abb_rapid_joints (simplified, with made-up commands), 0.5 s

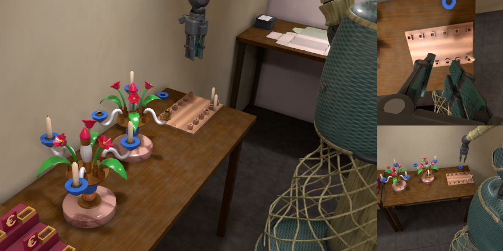R joints 153 20 6 116 -30 -42 72, 653 -285 272, -1 3 -100, -79 -61 -1, 29. Torso joints 663. Base. Camera 726 1263 885, -4 -85 -53, -100 0 8
MoveAbsJ [152.9,20.5,6.5,115.9,-30.1,-42.0,72.2], v10, fine, tool0;
g_MoveTo 29.3;
Set_torso [663.1];
Set_base [0.0,0.0,0.0];

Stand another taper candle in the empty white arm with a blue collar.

MoveAbsJ [152.9,26.9,-0.6,125.8,-45.5,-33.1,57.8], v300, fine, tool0;
